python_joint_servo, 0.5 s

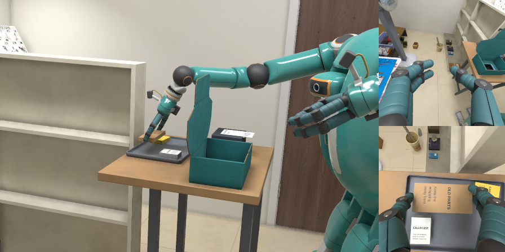R joints 72 27 -47 54 41 -74 133, 692 -170 71, 44 -9 -89, -13 -99 4, 110, tips 0 -64 146, 12 59 148, -12 67 147. L joints -16 52 63 115 -81 80 -108, 323 529 291, 81 -32 -50, -28 -95 15, 32, tips 0 25 146, 12 -24 147, -12 -24 147. Torso joints 483. Base. Camera 486 1292 447, 5 -97 -23, -100 -6 5
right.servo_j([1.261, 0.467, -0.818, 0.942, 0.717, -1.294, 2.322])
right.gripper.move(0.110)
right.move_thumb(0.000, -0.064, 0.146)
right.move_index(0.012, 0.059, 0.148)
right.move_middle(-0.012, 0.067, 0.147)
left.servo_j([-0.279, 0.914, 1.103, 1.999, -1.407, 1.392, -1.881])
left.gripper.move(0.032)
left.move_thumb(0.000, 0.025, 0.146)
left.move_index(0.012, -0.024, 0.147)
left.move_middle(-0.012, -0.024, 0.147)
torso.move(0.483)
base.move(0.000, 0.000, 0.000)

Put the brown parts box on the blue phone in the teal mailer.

right.servo_j([1.106, 0.766, -0.784, 1.406, 0.870, -1.316, 2.205])
right.gripper.move(0.095)
right.move_thumb(0.000, -0.056, 0.147)
right.move_index(0.012, 0.056, 0.148)
right.move_middle(-0.012, 0.057, 0.149)
left.servo_j([-0.278, 0.915, 1.107, 1.996, -1.403, 1.393, -1.883])
left.move_index(0.012, -0.023, 0.147)
left.move_middle(-0.012, -0.023, 0.147)
